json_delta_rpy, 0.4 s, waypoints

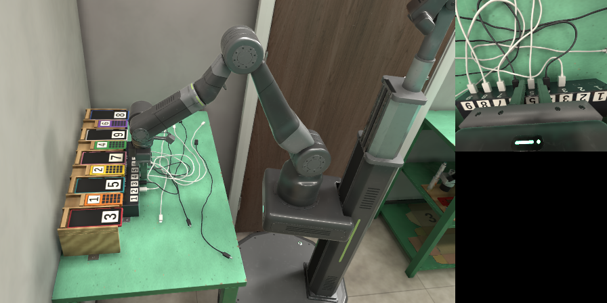R 593 45 42, 0 0 -100, -23 97 0, 24. Camera 335 989 895, -1 -79 -61, -99 -7 11

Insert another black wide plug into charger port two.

{"arm": {"position": {"x": -15.0, "y": -71.3, "z": 30.0}, "rotation": {"roll": 0.0, "pitch": -0.1, "yaw": -11.8}}}
